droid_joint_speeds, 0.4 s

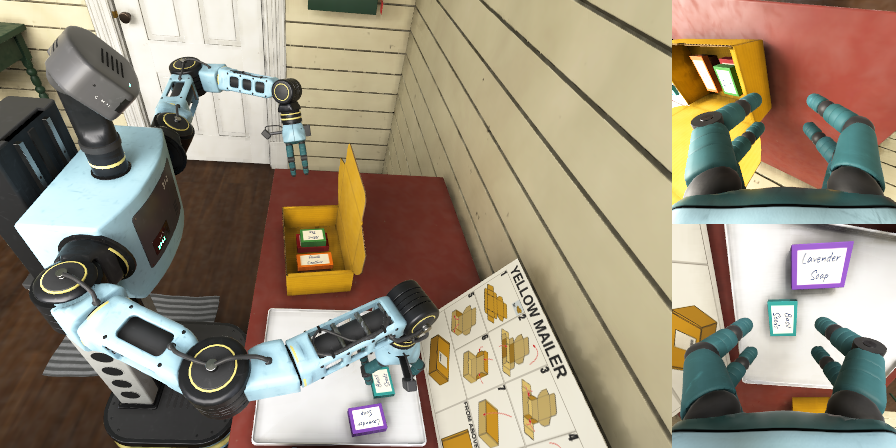R joints 88 32 -82 59 85 -95 -161, 602 -240 865, -1 0 -100, -99 -14 1, 63, tips 18 -40 131, 19 40 131, -19 40 131, -19 -40 131. L joints 61 102 -54 121 116 -75 -64, 385 344 920, 19 -38 -91, -8 91 -40, 46, tips 18 31 131, 19 -31 131, -19 -31 131, -19 31 131. Torso joints 582. Base. Camera 443 -581 1594, 5 72 -69, 100 0 8

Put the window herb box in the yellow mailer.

[-0.16, -0.04, -0.03, -0.08, -0.06, 0.17, -0.08, 0.45, 0.000, 0.003, 0.000, 0.000, -0.006, 0.000, 0.000, -0.006, 0.000, 0.000, 0.004, 0.000, 0.00, -0.01, 0.00, 0.00, 0.00, 0.00, 0.00, 0.59, 0.000, 0.000, 0.000, 0.000, 0.000, 0.000, 0.000, 0.000, 0.000, 0.000, 0.000, 0.000, 0.000, 0.000, 0.000, 0.000]
